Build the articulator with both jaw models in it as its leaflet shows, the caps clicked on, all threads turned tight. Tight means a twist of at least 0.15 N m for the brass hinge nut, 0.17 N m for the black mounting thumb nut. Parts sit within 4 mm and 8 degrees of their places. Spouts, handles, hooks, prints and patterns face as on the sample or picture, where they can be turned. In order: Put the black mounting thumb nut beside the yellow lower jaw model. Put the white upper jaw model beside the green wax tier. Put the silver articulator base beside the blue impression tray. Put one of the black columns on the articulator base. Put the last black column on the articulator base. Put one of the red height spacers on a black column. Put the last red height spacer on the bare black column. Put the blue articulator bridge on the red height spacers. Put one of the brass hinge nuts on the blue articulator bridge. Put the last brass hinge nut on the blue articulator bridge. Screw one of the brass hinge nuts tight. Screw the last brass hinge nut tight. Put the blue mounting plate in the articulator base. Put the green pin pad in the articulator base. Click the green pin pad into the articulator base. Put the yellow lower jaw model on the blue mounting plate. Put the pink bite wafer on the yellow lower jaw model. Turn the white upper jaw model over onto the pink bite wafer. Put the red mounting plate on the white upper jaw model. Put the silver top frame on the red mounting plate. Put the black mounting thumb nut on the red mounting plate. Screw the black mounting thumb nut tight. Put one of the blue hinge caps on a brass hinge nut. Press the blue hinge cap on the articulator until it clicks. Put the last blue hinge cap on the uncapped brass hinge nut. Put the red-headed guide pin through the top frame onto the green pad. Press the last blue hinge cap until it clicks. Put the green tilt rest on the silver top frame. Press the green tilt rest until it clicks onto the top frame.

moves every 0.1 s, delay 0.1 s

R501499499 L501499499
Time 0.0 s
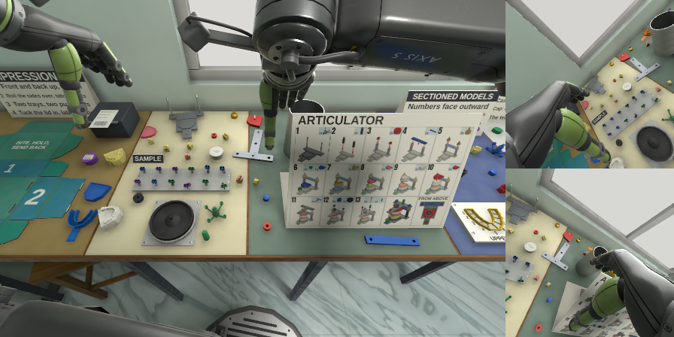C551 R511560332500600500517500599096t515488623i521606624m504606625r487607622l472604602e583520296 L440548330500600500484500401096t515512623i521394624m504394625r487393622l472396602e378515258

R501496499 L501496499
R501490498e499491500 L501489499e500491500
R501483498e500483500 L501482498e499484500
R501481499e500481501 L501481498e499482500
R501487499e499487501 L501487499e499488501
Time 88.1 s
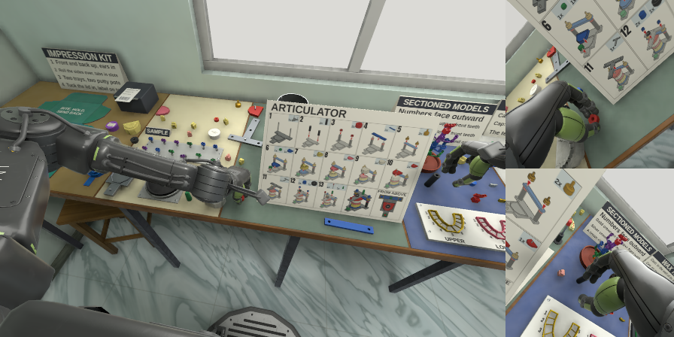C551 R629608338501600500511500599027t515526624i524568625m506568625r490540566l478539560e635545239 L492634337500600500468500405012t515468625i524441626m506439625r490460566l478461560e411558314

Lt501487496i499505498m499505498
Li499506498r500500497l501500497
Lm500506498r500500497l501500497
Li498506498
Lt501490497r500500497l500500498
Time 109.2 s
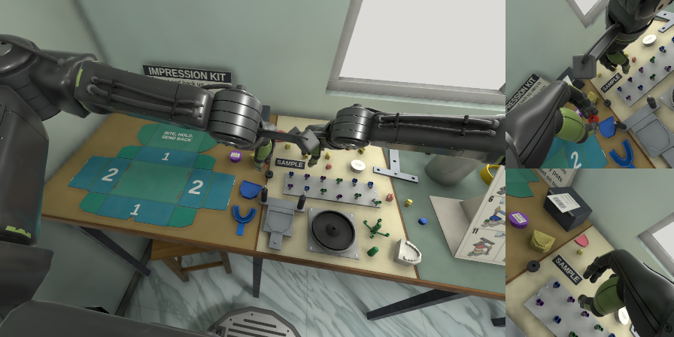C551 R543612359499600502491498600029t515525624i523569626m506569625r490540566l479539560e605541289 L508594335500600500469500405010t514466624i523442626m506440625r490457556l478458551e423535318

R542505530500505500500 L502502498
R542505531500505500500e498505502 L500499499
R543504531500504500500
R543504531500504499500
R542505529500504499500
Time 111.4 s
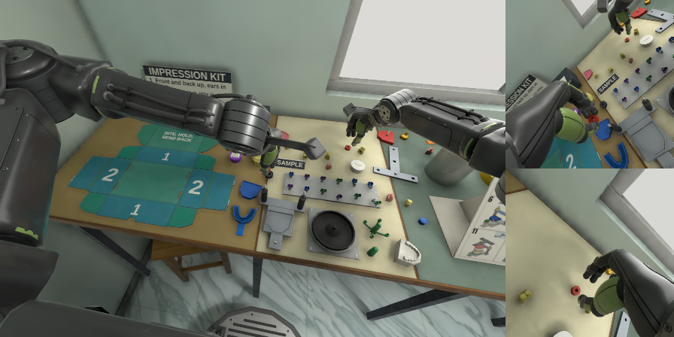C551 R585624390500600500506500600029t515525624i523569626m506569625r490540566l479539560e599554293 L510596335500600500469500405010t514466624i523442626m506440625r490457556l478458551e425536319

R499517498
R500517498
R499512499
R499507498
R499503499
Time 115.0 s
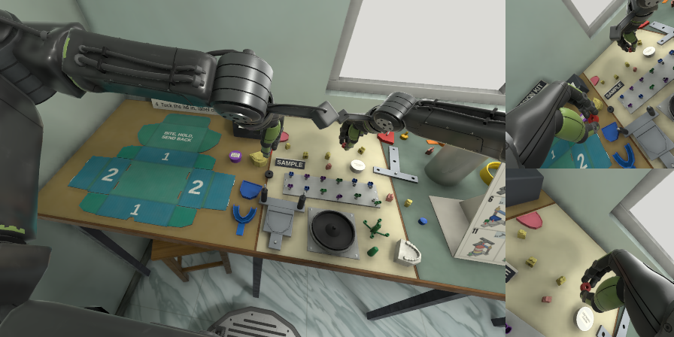C551 R569615371501600501499499600010t514534624i524559626m506559625r490543556l478542551e611543284 L510581335500600501469501405010t514466624i523442626m506440625r490457556l478458551e425527316

R466488460499495500500e507490492
R466488460499495500500e505491494
R466488460499495500500e503492496
R466487460500494500500e502492497
R467488460500494500500e499494500
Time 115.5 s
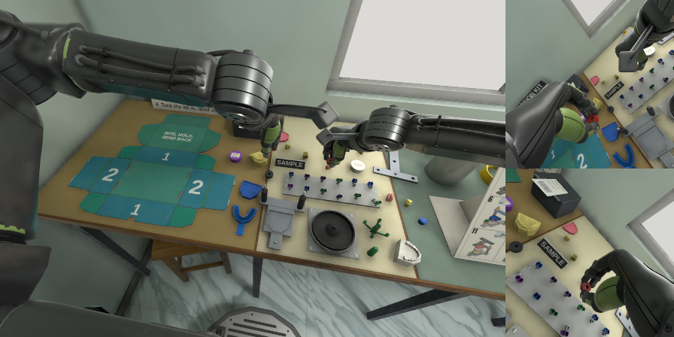C551 R553610351501600501490499600010t514534624i524559626m506559625r490543556l478542551e613539281 L510581335500600501469501405010t514466624i523442626m506440625r490457556l478458551e425527317

R467489461499495500500e495493504
R469491463499496500500e493494506
R475498471500496500500e495500506
R483504480e495502506
R491507489499499501500
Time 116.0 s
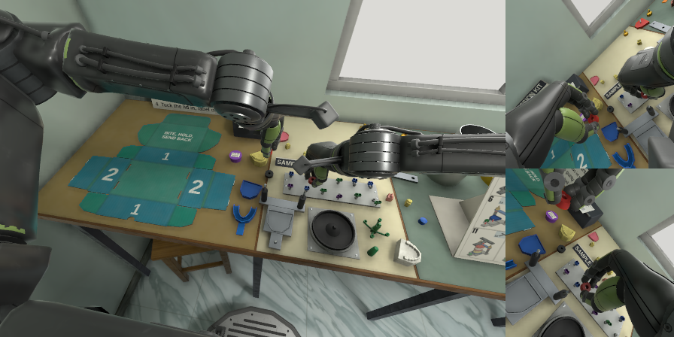C551 R537605332501600501481499598010t514534624i524559626m506559625r490543556l478542551e612537283 L510581335500600501469501405010t514466624i523442626m506440625r490457556l478458551e425527317

R497508495
R500504499
hold
hold
hold
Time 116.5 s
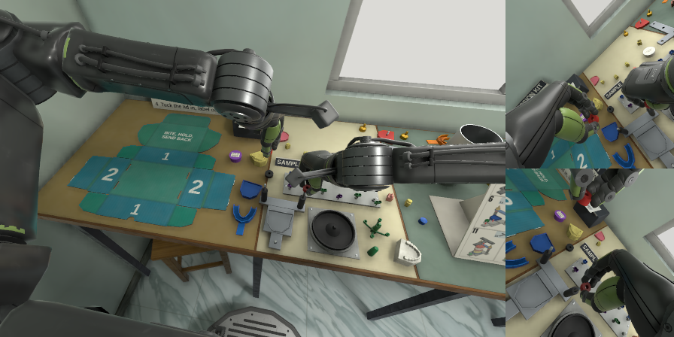C551 R535608329500600500480500598010t514534624i524559626m506559625r490543556l478542551e611538284 L510581335500600501469501405010t514466624i523442626m506440625r490457556l478458551e425527317

hold
hold
R500499500
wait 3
R499500499
R498501498500500499500
R498503498
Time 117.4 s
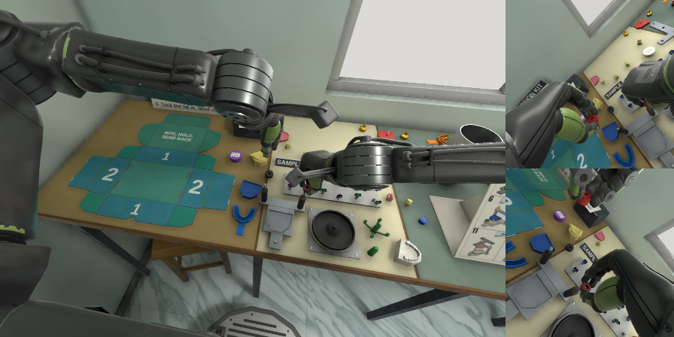C551 R535609329500600500480500598010t514534624i524559626m506559625r490543556l478542551e610538284 L510581335500600501469501405010t514466624i523442626m506440625r490457556l478458551e425527317

R499504498
R499504499
R499504499
R500505499
R500505499
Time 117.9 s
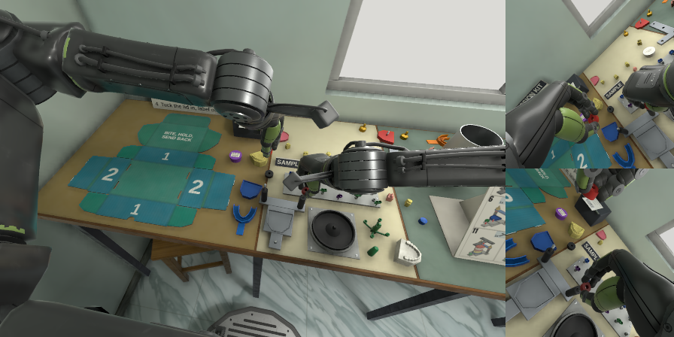C551 R534611329501600500480500598010t514534624i524559626m506559625r490543556l478542551e610540285 L510581335500600501469501405010t514466624i523442626m506440625r490457556l478458551e425527317

R500504499
R499504499
R499505499
R500505499
R500504499
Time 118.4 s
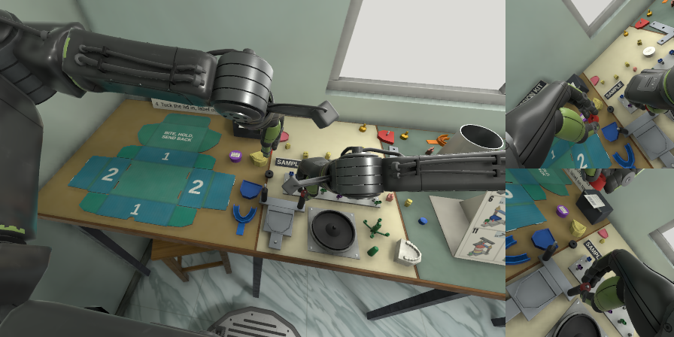C551 R534614329501600500480500598010t514534624i524559626m506559625r490543556l478542551e610542285 L510581335500600501469501405010t514466624i523442626m506440625r490457556l478458551e425527317

R500504499
R499504499
R499504499
R500503499
hold
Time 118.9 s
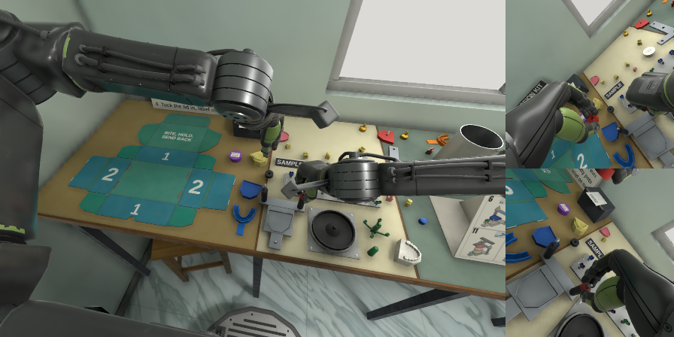C551 R534617329501600500480500598010t514534624i524559626m506559625r490543556l478542551e609544286 L510581335500600501469501405010t514466624i523442626m506440625r490457556l478458551e425527317

hold
hold
Rt501505499i499496499m500498499
Rt501500500i500499500m500499500
Rt500498500i500502500m500502500
Rt500496500i500504500m500505500
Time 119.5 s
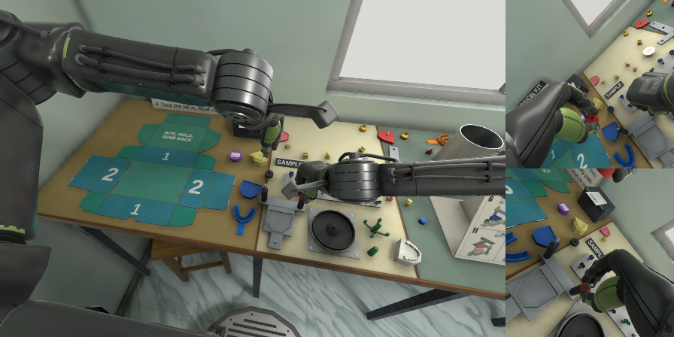C551 R534617329501600500480500598011t514533624i523559626m506559625r490543556l478542551e609544286 L510581335500600501469501405010t514466624i523442626m506440625r490457556l478458551e425527317

Rt500495500i500508500m500507500r500499502l500499501
Rt500495500m500506500r500497503l501497503
Rt501498500i500504500r500498506l500499504
Rr500499504l500499503
R499496499r500500503l501500506
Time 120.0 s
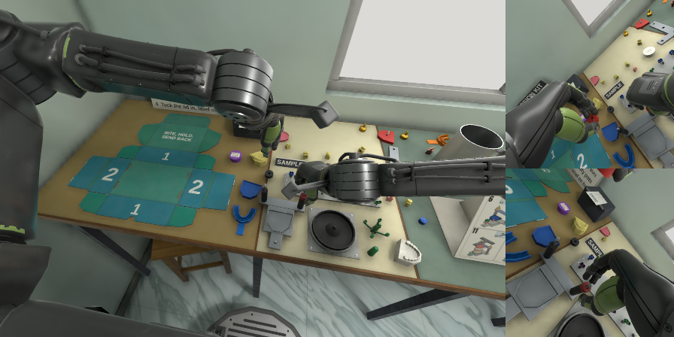C551 R535617329501600500480500598025t514527624i524567626m506566625r490540559l478540553e609544286 L510581335500600501469501405010t514466624i523442626m506440625r490457556l478458551e425527317

R499491499i500499500r500501504
R503485498
R510479495r500500502e510485489
R522479491500502500500r500500502e520485479 L500502499
R536484487500503500500r500499501e528490467 L500508499
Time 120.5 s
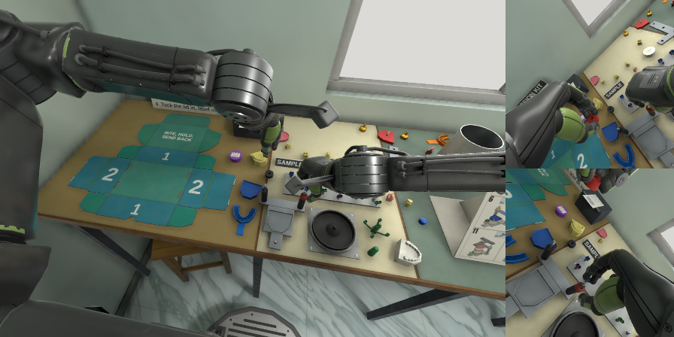C551 R536611328501600500480500598024t515527624i524566626m506567625r490541565l479540559e612540283 L510581335500600501469501405010t514466624i523442626m506440625r490457556l478458551e425527316

R546490483500503500500r500499501e533495456 L500517498
R550492481500504500500 L500528498
R551491481499504500500 L499534499
R551492482499504500500 L498539499
R550493482500504500500 L498536499e502520504
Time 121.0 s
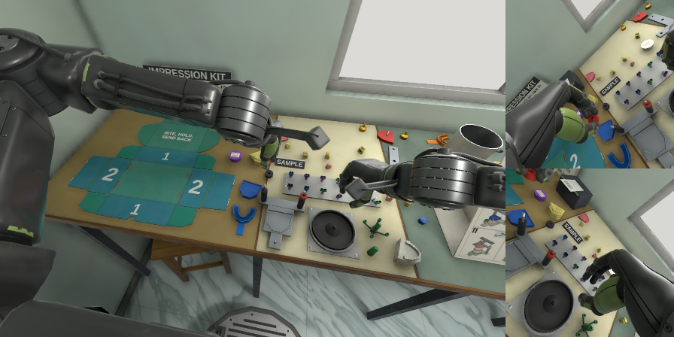C551 R561605320500600500487500599024t515527624i524566626m506567625r490540566l479540559e629538259 L509593335500600501469500405010t514466624i523442626m506440625r490457556l478458551e425534319

R550493482500504500500 L499530499500500499500e501516503
R551494481500504500500 L499521499e501511502
R551497482500504499500 L499513499e500507501
R551499482500504499500 L499506500500500500500e502505500
R551499481500503500500
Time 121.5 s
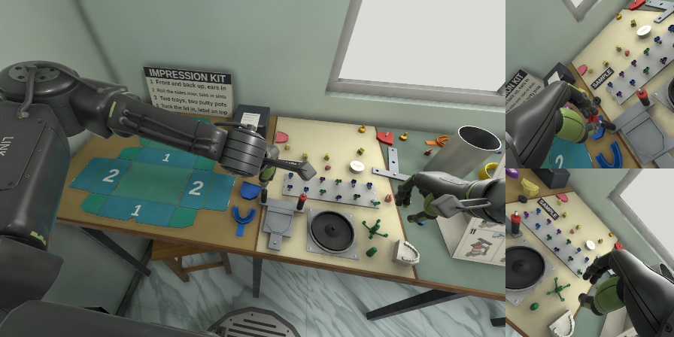C551 R589604311500600501495499600024t515527624i524566626m506567625r490540566l479540559e636546225 L509609335500600500469501405010t514466624i523442626m506440625r490457556l478458551e426543320

R551498481500503500500
R551498482500504499500
R551499483499504499500
R551499482499504499500e491510477
R550499482500504499500e491512479
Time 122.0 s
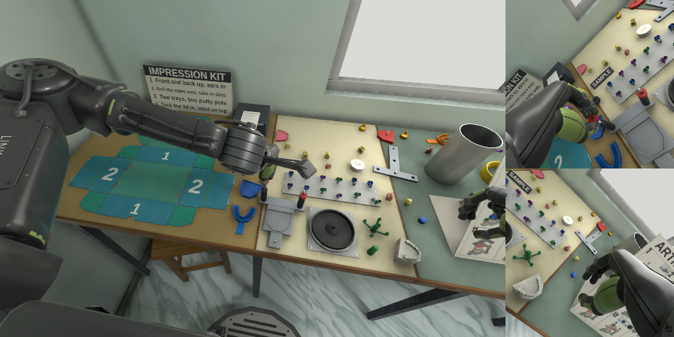C551 R621603301500600500503500600024t515527624i524566626m506567625r490540566l479540559e631555200 L509608335500600500469500405010t514466624i523442626m506440625r490457556l478458551e426542320

R550500482500504500500e493509485
R550505481500504500500e495505490
R550509482500503499500e496504492
R549512482500504499500e498503497
R548514483500504499500e500502501
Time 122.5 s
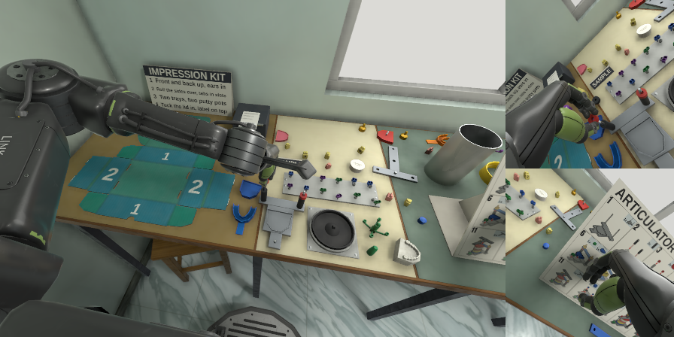C551 R649606291500600500510500600024t515527624i524566626m506567625r490540566l479540559e628559195 L509609335500600500469500405010t514466624i523442626m506440625r490457556l478458551e426543320

R548516483500504499500e502502505
R547516483500504499500
R546516483500504499500
R545515483500504499500
R538513485500503499500
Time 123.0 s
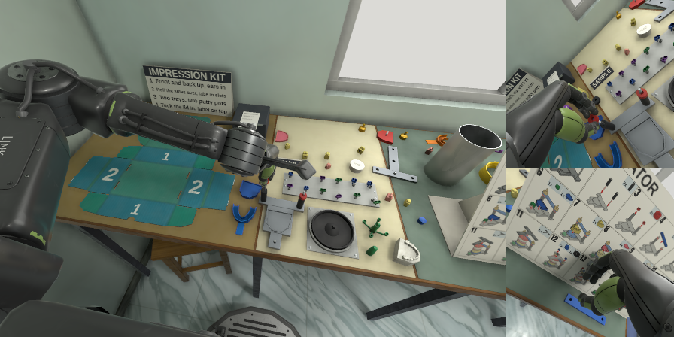C551 R674615283500600500517500599024t515527624i524566626m506567625r490540566l479540559e629559198 L509609335500600500469500405010t514466624i523442626m506440625r490457556l478458551e426543320

R527508490500502499500
R515503494
hold
hold
hold
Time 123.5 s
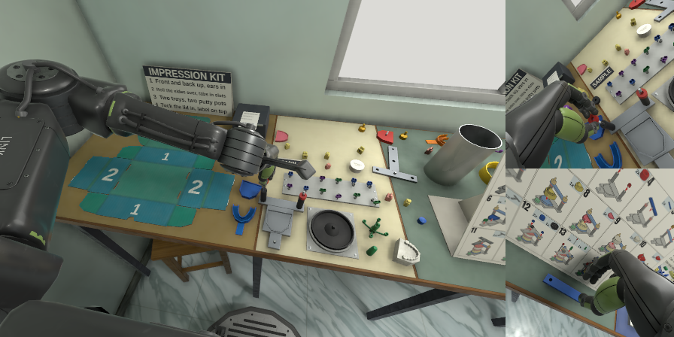C551 R687620279500600500520500598024t515527624i524566626m506567625r490540566l479540559e631558203 L509609335500600500469500405010t514466624i523442626m506440625r490457556l478458551e425543320

hold
R499499499
hold
L498501498
L498502498499500500500
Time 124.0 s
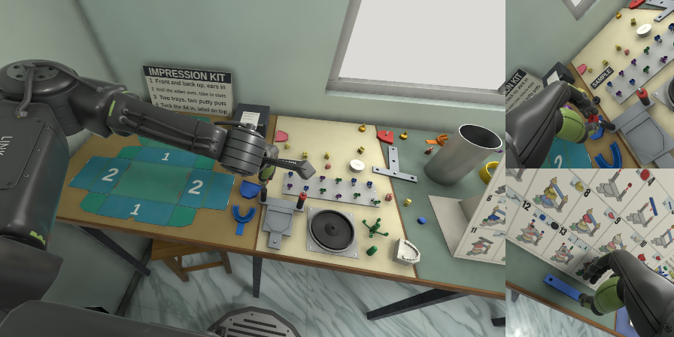C551 R687620279501600500520500598024t515527624i524566626m506567625r490540566l479540559e631558203 L509609335500600500469500405010t514466624i523442626m506440625r490457556l478458551e425543320

L498503499
L499504499500500500500
L499504499
L499504499
L499504499
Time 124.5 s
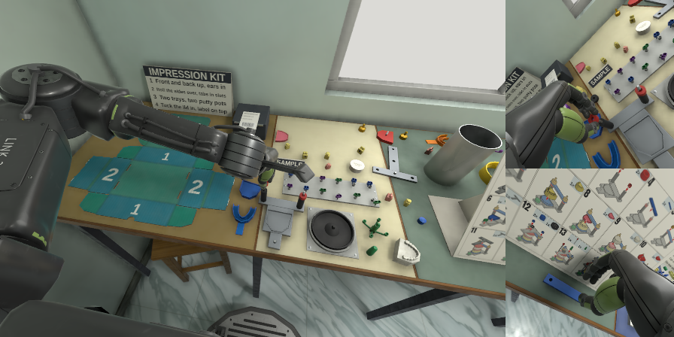C551 R687620279501600500520500598024t515527624i524566626m506567625r490540566l479540559e631558203 L509611335500600500469500405010t514466624i523442626m506440625r490457556l478458551e425544320

L499504499
L499504499
L499504499
L499504500
L499504500
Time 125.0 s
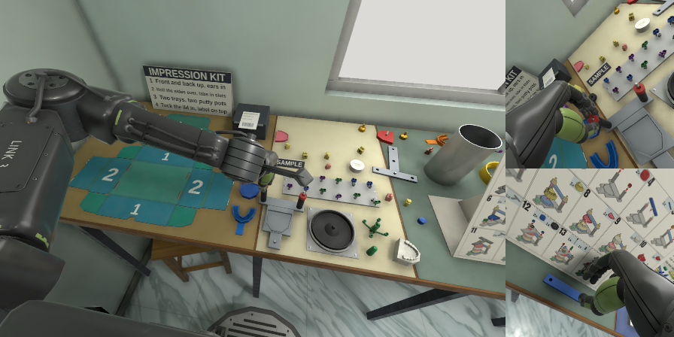C551 R687620279501600500520500598024t515527624i524566626m506567625r490540566l479540559e631558203 L509614335500600500469500405010t514466624i523442626m506440625r490457556l478458551e426546320

L498504499
L498503499
L499503499
L499504499
L499504499
